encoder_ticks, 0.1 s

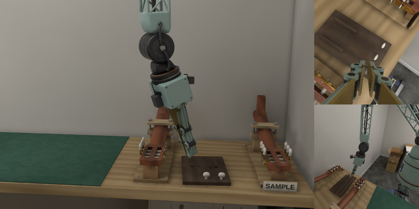R joints -36 49 128 10 -17 -3, 606 399 110, 30 16 -94, 48 -88 1, 8. Torso joints 332. Camera 632 -880 513, -10 97 -20, 99 10 1
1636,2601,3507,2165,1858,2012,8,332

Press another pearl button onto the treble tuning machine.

1649,2577,3510,1957,1884,2063,0,332
